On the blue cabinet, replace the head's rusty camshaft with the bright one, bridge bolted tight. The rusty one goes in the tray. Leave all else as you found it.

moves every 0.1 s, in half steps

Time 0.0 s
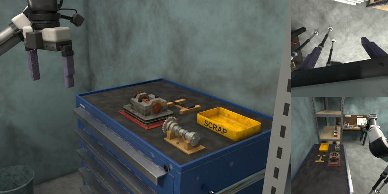C519 R442548422500600501584500445110e413513504

hold
B500499500
B499496500
B497491500
B496486500
B495481500
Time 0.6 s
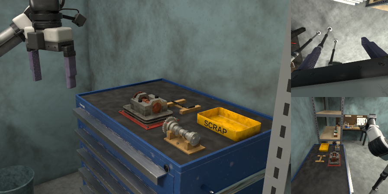C519 R445548419500600501584500445110e415513501

B493477500
B492473500
B491470500
B491467500
B490464500
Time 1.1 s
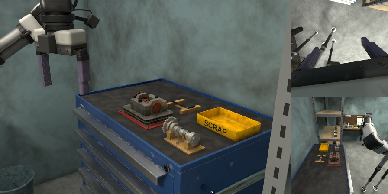C519 R455548408500600501583500445110e425513490

B489462500
B488460500
B488458500
B488456500
B488456499
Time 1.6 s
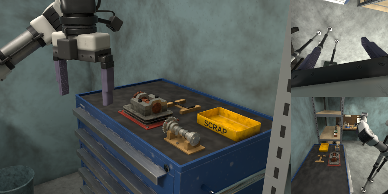C519 R470548390500600501583500445110e441513472

B487456499
B487457500
B488458500
B489459500
B489461500
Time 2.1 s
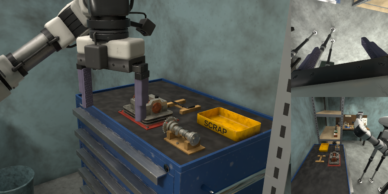C519 R486548372500600501583500445110e457513454

B489463500
B490466500
B491469500
B492473500
B493476500
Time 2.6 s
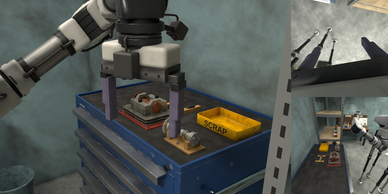C519 R498548358500600501583500445110e469513440

B495480500
B496485500
B497490500
B498494500
hold
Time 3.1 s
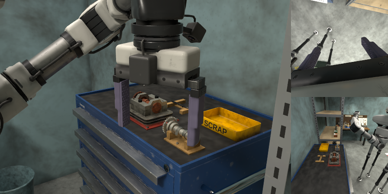C519 R503548352500600501583500445110e474513434

hold
hold
hold
hold
R498504518500504500460
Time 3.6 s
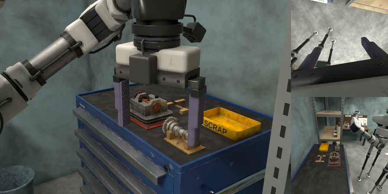C519 R503548352500600501583500445110e474513434

R496506542500508500460
R493510568500510500460
R491514588500514500500
R490516602500518500500
R489516608500518500460
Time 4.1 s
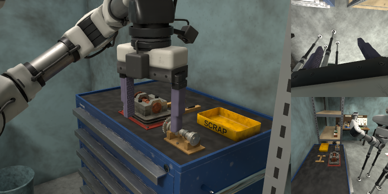C519 R501551371501600500576500436084e466520450

R489518610500518500460
R489518610502518502460e427524569
R489516610502520502466e408500561
R489516608502520500500e408502555
R489516608500518500500e409508549
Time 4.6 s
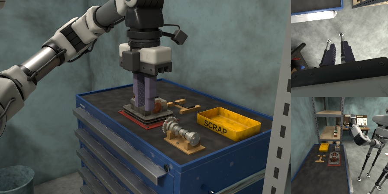C519 R498555401500600500564500423022e446527468

R490518610500518500500e408506541
R490518610500518500500e406498532
R489516610502520500500e417506526
R489516610502520500500e421504519
R489518610500518500500e426508516
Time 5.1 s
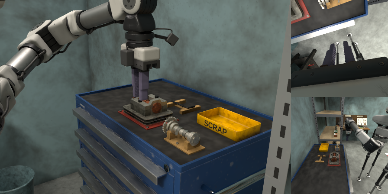C519 R495560430500600500549500413022e422529477

R489518610500518498500e429500508
R489516610502520498500e442506507
R489516610502520500500e457522510
R489518608500518500500e460516506
R490518600500518500500e464498499
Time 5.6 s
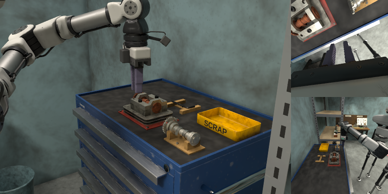C519 R492565460500600499534499406022e407532479

R490514590502516500500e474500499
R495510568502512498500
R497508548502508498500
R497504524
hold
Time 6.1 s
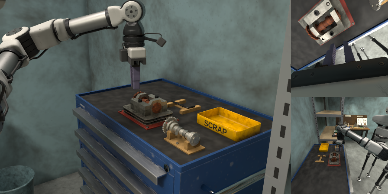C519 R491568476500600500524500403022e403533480

hold
hold
R500500500
R503504505500502500500
R506514509500506502500
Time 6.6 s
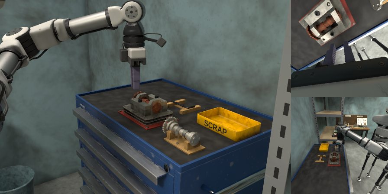C519 R491568477500600500523500403022e403534480

R511528516500508502500
R513538525500512500500
R513542525500512500500
R509540518500508500500
R504536509500504500500
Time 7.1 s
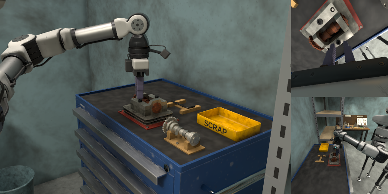C519 R494578482499600500515500401022e406539481

R501530504500502500500
R502520500
hold
hold
R500500500500500500478
hold
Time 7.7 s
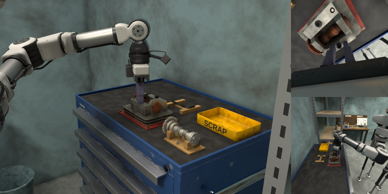C519 R494582482499600500514500401022e406541482

hold
hold
hold
hold
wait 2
R500498500500450500500
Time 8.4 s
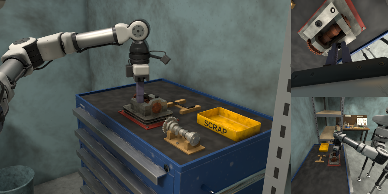C519 R494582482499600500514500401012e406541482

R500498500500400500500
R498498500500380500500
R498498500500380500500
R498498500500380500500
R498498500500378502500
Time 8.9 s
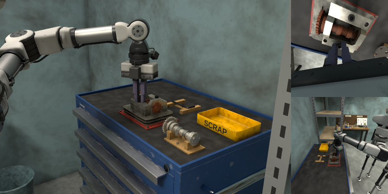C519 R494582482500600500596500471012e404536480

R498498500500378502500
R498498500500380502500
R498498500500380502500
R498498500500378502500e499482494
R498498500500378502500e499490496
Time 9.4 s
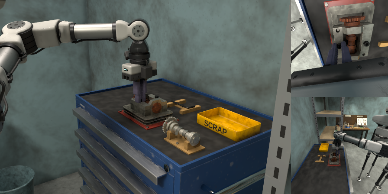C519 R494582482500600500567500574012e404529478

R498498500500380502500e500500500
R498498500500380502500e500504502
R498498500498378502500e500498500
R498498500498378502500e500502500
R498498500500378502500
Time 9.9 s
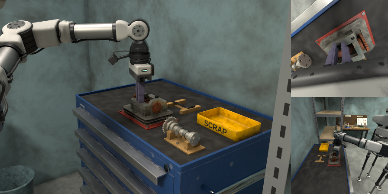C519 R494582482500600500462500593012e404529478

R498498500500380502500e500500500
R498498500500380502500e500504502
R498498500500378502500e500504502
R498498500500378502500e500500500
R498498500500380502500e498494498
